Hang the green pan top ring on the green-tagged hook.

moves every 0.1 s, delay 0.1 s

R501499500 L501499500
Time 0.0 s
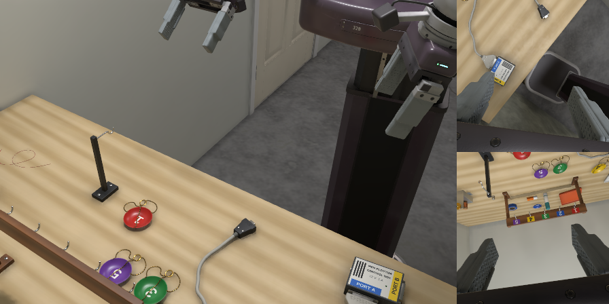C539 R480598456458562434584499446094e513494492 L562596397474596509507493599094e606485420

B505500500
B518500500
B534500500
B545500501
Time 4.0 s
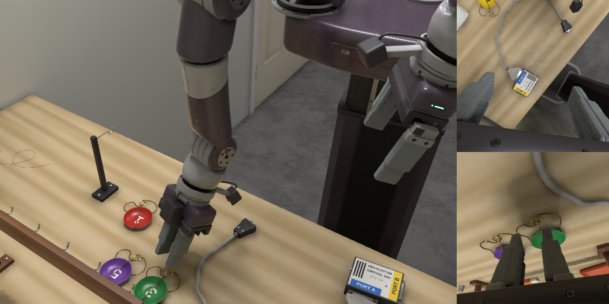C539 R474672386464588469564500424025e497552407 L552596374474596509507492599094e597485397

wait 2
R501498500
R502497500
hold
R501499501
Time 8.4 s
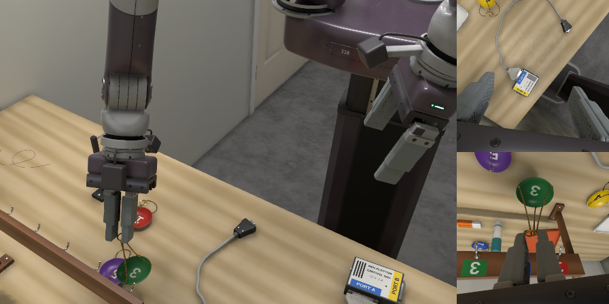C539 R458640371494586450599500488014e481526416 L552596374474596509507492599094e597485396

R484496498
R491497499
hold
hold
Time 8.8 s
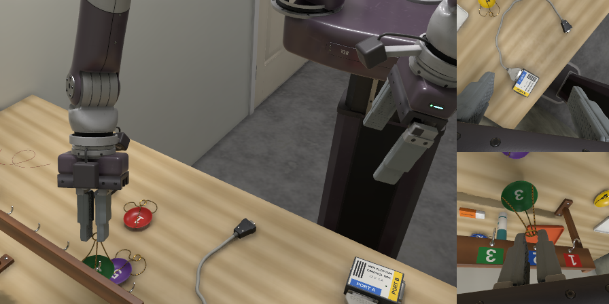C539 R450639370498586449600500496014e477527417 L552596374474596509507492599094e597485397

R501499501
hold
hold
hold
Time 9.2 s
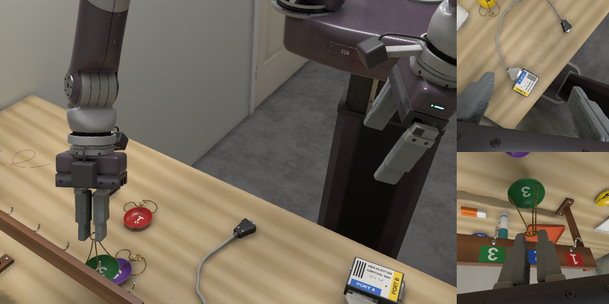C539 R449638370497586449600500496014e476527417 L552596374474596509507492599094e597485397

hold
hold
hold
hold
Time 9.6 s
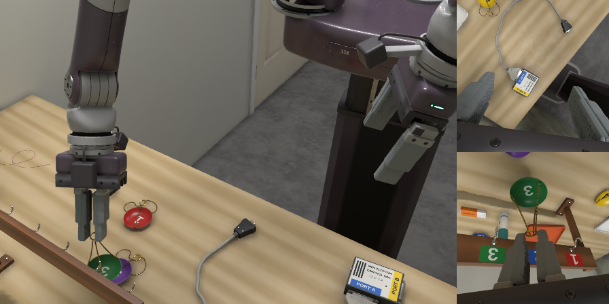C539 R449638370497586449600500496014e476527417 L552596374474596509507492599094e597485397

hold
hold
hold
R499499500
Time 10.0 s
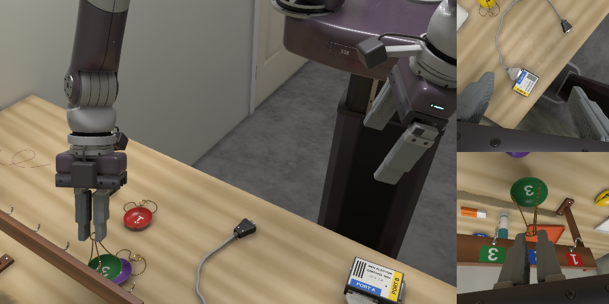C539 R449638370497586449600500496014e476527417 L552596374474596509507492599094e597485397

R496500500
R491502500
R486502500
R485502500
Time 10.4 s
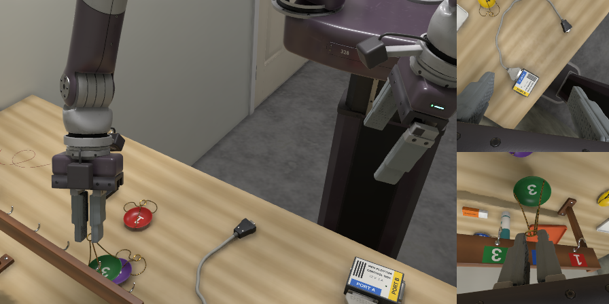C539 R447639369498586449600500496014e475528417 L552596374474596509507492599094e597485397

R486501501
R488500501
R491500501
R495500501
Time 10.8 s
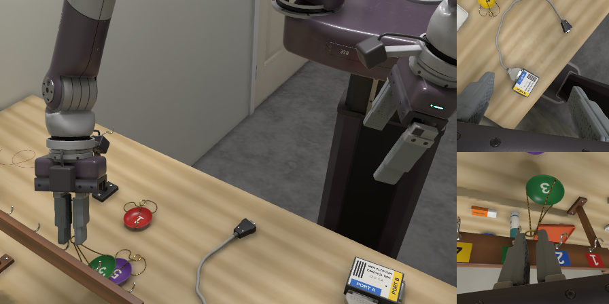C539 R441640369498586449600500496014e472532418 L552596374474596509507492599094e597485397

R497499501
R499500501
R501501501
R502502501
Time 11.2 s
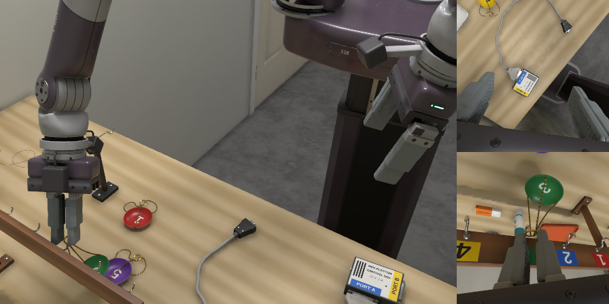C539 R439641369498586449600500496014e472533419 L552596374474596509507492599094e597485397

R501503501
R501503501
R501502500
R502501500
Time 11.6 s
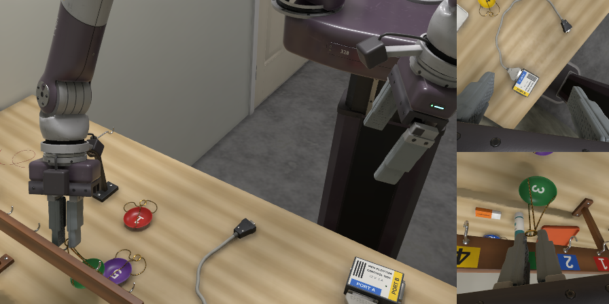C539 R439642370498586449600500496014e471534419 L552596374474596509507492599094e597485397

hold
hold
hold
R501499501500499500510
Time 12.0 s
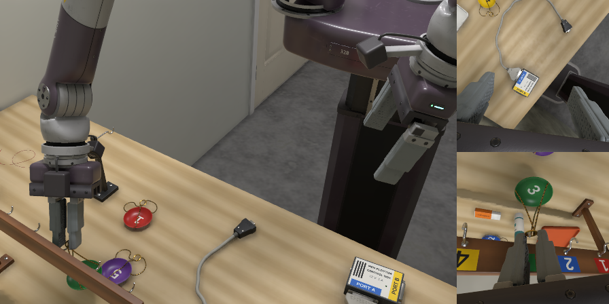C539 R439643369497586449600500496014e471535419 L552596374474596509507492599094e597485397

R501499501500499500508
hold
R502496502
R502492503
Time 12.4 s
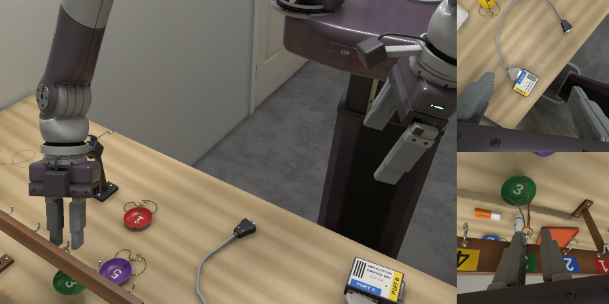C539 R439643370498586449600500497022e471535419 L552596374474596509507492599094e597485397

R503485508
R504479513
R507474519
R509471523
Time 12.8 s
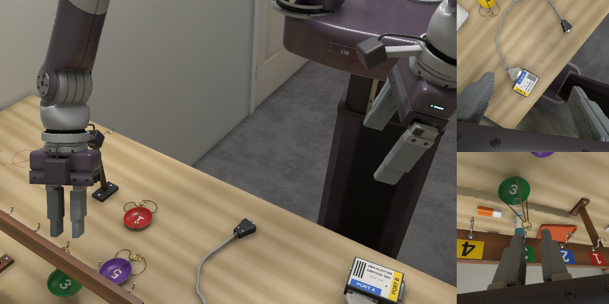C539 R439638373498586449600501496022e472529421 L552596374474596509507492599094e597485397

R510472526
R511474526
R509480521
R507486514
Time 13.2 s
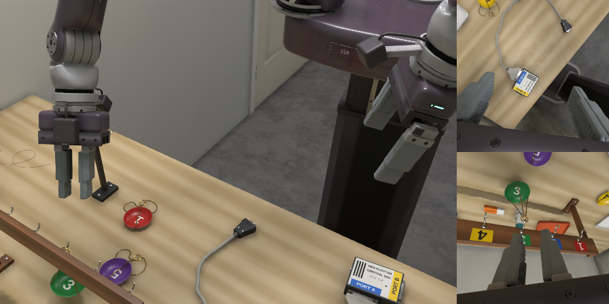C539 R442627383497586448600501496022e474517428 L552596374474596509507492599094e597485396

R504492508
hold
hold
hold
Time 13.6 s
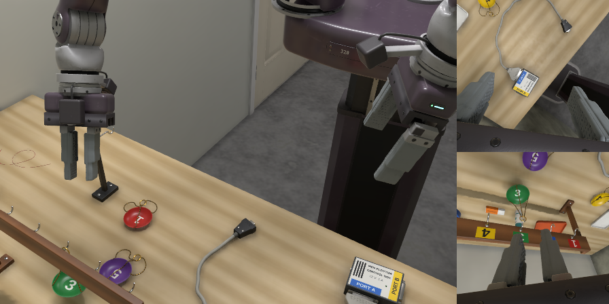C539 R444623387498586449600501496022e475513431 L552596374474596509507492599094e597485396

hold
hold
hold
hold
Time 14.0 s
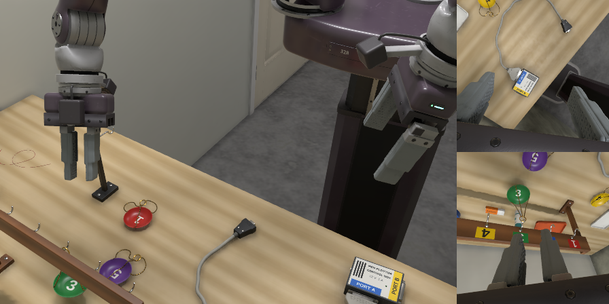C539 R444623387498586449600500497022e475513431 L552596374474596509507492599094e597485396

hold
hold
hold
hold
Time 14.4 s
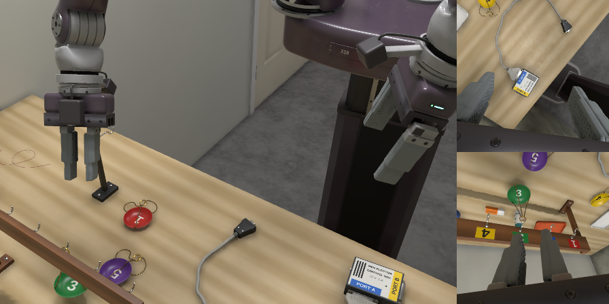C539 R444623387498586449600500497022e475513431 L552596374474596509507492599094e597485396

hold
hold
hold
hold
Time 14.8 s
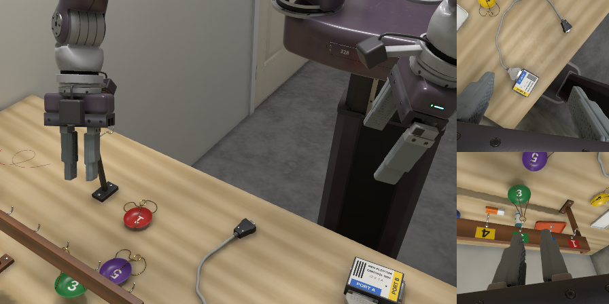C539 R444623387498586449600500497022e475513431 L552596374474596509507492599094e597485396

hold
hold
hold
hold
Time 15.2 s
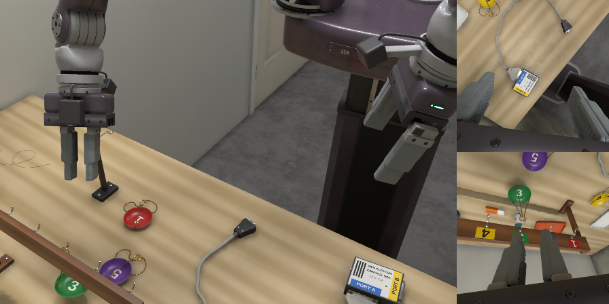C539 R444623387498586449600500497022e475513431 L552596374474596509507492599094e597485396

hold
hold
hold
hold
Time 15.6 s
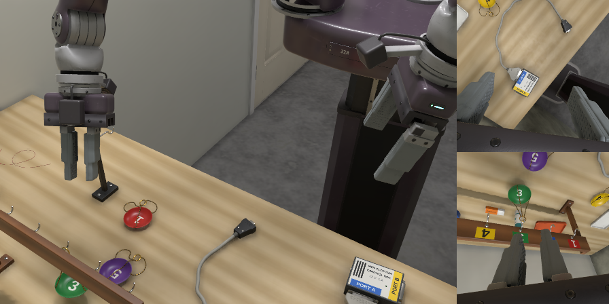C539 R444623387498586449600500497022e475513431 L552596374474596509507492599094e597485396

done
